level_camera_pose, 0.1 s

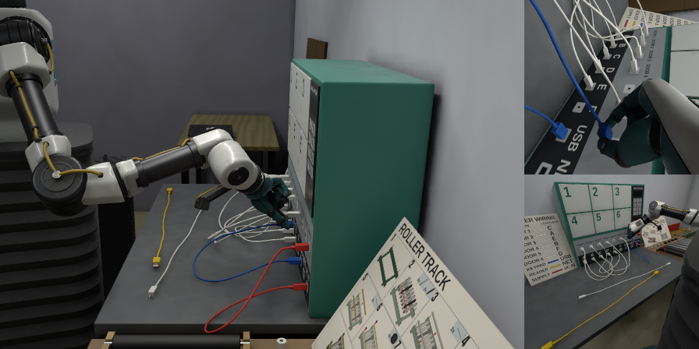R 59 425 1073, 65 76 2, -3 0 100, 5, tips 15 33 125, 16 61 126, 7 45 63, -10 43 56, -22 42 51. Base. Camera 1386, 1 28 96, 100 -2 0
R515606518565576502497500600005t500500500i500500500m500500500r500500500l500500500 B500500500

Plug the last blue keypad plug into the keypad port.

R515606518565576502497500600000t501510498i502489497l500500501
